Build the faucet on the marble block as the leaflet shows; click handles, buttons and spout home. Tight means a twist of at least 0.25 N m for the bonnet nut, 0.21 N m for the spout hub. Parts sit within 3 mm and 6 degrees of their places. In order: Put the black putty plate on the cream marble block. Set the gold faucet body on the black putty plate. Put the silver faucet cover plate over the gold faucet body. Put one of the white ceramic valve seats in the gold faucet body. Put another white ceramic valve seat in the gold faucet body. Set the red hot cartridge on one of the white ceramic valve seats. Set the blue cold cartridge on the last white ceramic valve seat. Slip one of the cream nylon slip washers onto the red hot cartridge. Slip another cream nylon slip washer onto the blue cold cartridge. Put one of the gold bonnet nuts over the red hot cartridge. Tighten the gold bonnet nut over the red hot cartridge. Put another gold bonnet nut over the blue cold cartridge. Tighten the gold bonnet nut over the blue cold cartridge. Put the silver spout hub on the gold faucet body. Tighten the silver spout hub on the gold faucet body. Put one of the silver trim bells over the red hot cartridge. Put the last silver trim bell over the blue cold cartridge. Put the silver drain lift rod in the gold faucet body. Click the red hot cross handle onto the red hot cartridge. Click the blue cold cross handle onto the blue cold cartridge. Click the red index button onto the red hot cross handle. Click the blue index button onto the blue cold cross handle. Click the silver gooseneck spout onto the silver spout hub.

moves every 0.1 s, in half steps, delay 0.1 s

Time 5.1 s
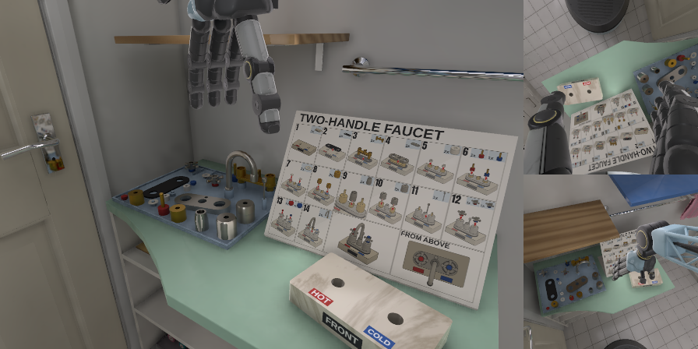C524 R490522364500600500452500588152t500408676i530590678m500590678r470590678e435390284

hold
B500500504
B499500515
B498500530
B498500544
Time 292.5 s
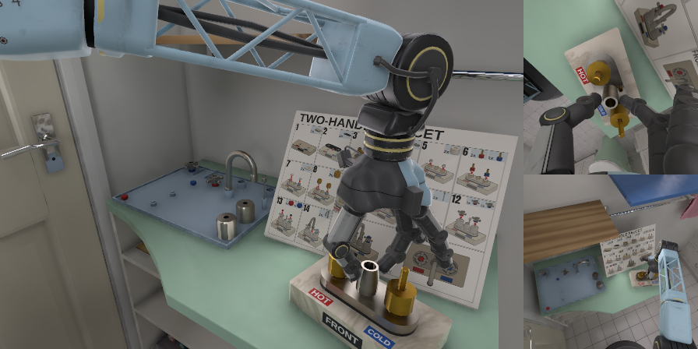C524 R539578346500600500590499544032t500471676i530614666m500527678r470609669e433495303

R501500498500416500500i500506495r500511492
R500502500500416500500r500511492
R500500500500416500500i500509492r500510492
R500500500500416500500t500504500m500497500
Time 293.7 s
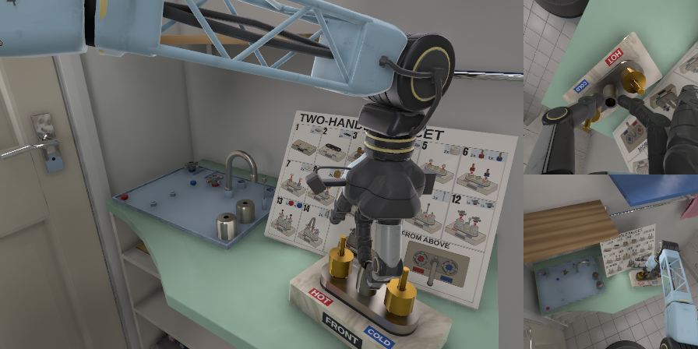C524 R539578346500600501503499600023t500475676i530618663m500522677r470619662e435495298

Rm500494499r500494505
Ri500499501r500496503
R500500500500518500500i500495504m500494498r500497502
R500500500500552500500
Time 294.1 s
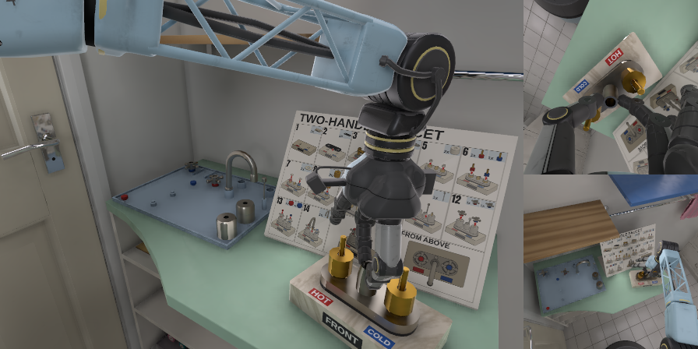C524 R539578346500600501508499600022t500476676i530617664m500522678r470612667e435495298

R500502500500576500500i500499501
R500502500500584500500t500505498i500500499m500493498r500499501
R500500500500584500500t500506498i500500499m500492498r500498502
R500500500500584500500i500499501r500496502
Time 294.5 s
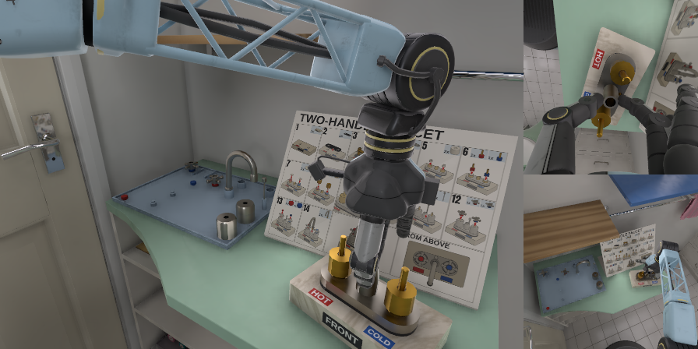C524 R539578346500600501564499577022t500476676i530613666m500521677r470611668e434495300

R500500500500584500500t500506498i500494504m500491497r500496502
R500500500500584500500t500507498m500490497r500496502
R500500500500584500500t500508497i500497502m500489496r500497502
R497500501500584500500t500509497i500496502m500488496r500495503
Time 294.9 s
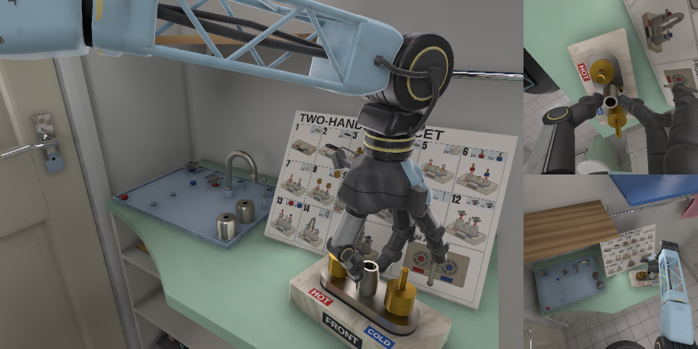C524 R539578346501600500597499524021t500476676i530608670m500521677r470606670e433495303

R498500499500578500500t500507498m500490497r500497502
R500500500500548500500t500502499i500498501m500497499r500501500
R500500500500516500500t500499500i500502499m500501500r500503498
Rt500499500
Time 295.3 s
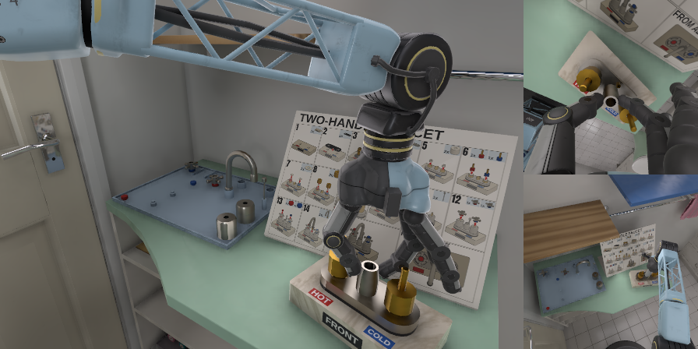C524 R539578346501600500599499486023t500476676i530606671m500522678r470605671e432495305

R500500500500492500500t500499500
R500502500500464500500t500498500m500501500
R500502500500432500500t500496500m500503500
R500500500500418500500t500495500m500504500
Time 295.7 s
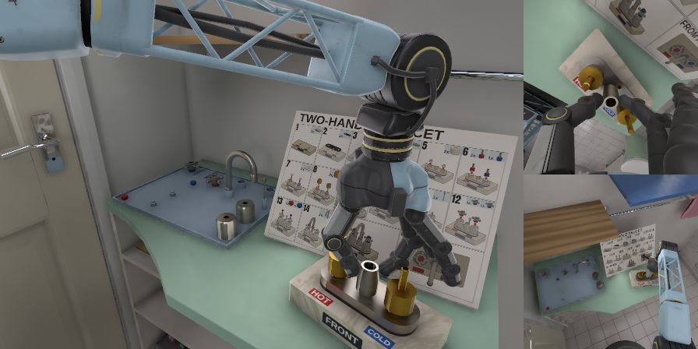C524 R539579346501600500599499513027t500474676i530607670m500524678r470606670e432495303

R500500500500416500500
R500500500500416500500t500498500i500506496r500507496
R500500500500416500500i500512492r500512492
R500500500500416500500i500513490r500513491
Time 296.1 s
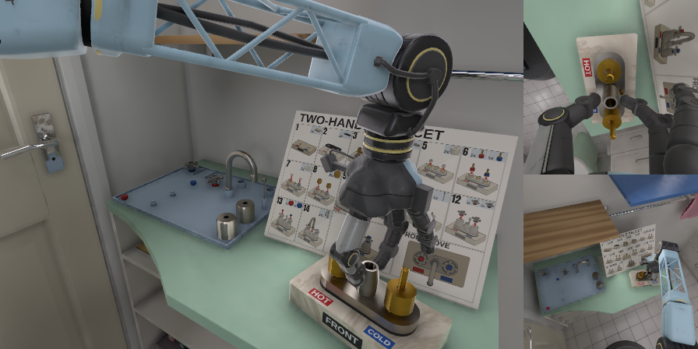C524 R539579346501600501577499564033t500470676i530611668m500527678r470610668e433495301

R500500500500416500500i500511491r500512490
R500500500500416500500t500504500m500497500
R501498498500416500500t500505500m500496500
R501498498500436500500m500496500
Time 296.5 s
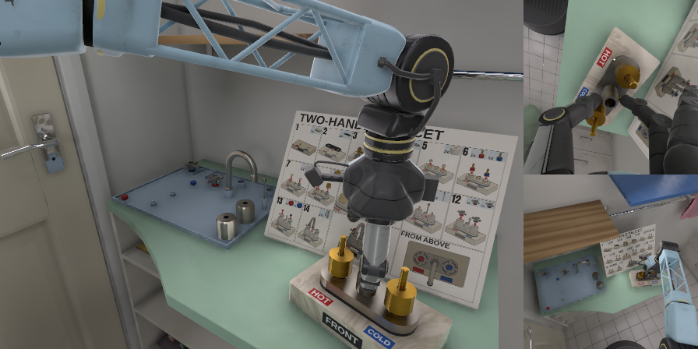C524 R539579346500600501515499599029t500473676i530621660m500525678r470624657e435494298

R500500500500470500500t500501500m500499500r500501500
Rt500503499i500502498m500495499r500499501
Rt500505499i500499500m500493498r500495504
R500500500500522500500i500498502r500493506
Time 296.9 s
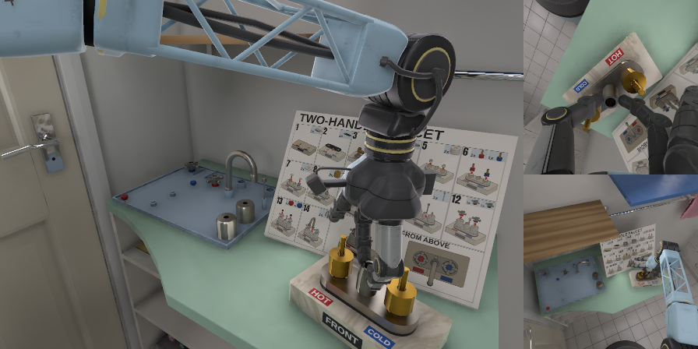C524 R539579346500600501502499600024t500475676i530620661m500522678r470623658e435494297

R500500500500556500500t500505499i500498501m500494498r500494505
R500500500500578500500r500494505e494502519
R499502502499584502500t500505498i500500499m500493498r500493505
R499502502500584500500t500506498i500501499m500492498r500492505
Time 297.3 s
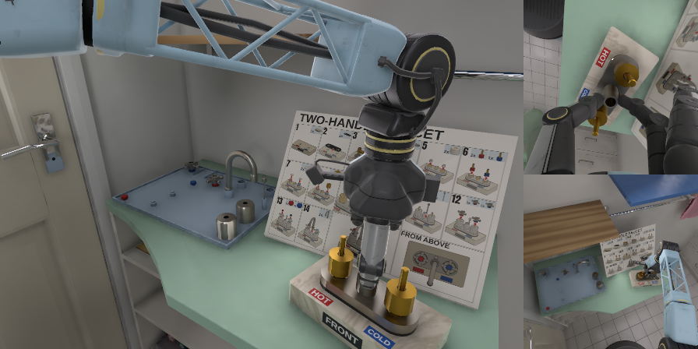C524 R539578346500600501544499590022t500476676i530614666m500522677r470616664e434495299

R500500500500582500500i500502499m500491498r500493505
R498500499500582500500t500507498i500502499m500490497r500493504
R500502500500584500500t500508497i500501499m500488496r500493504
R500500500500584500500t500509497i500498501m500487496r500493504
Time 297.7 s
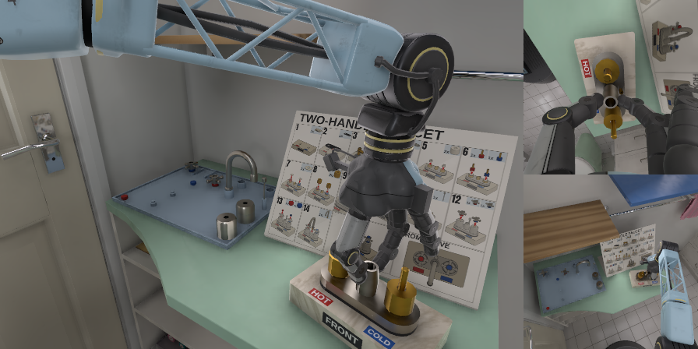C524 R539578346501600501589499546021t500477675i530614666m500521677r470607670e433495302

R500500500500584500500t500509497i500498501m500486495r500494504
R500500500500578500500t500507498m500489497r500496502
R500500500500548500500t500502499m500496499r500501499
R500500500500516500500t500499500m500501500r500504497
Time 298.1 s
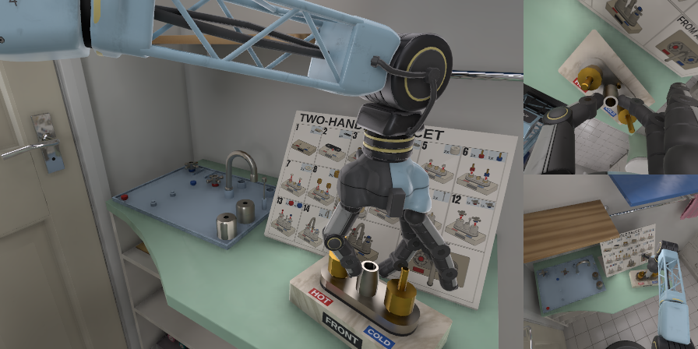C524 R539579346501600500599499487021t500477675i530606672m500521678r470601673e432495305

Ri500506496
R500502500500494500500t500499500m500501500r500502499
R500502500500464500500t500499500m500501500
R500500500500432500500t500497500m500503500
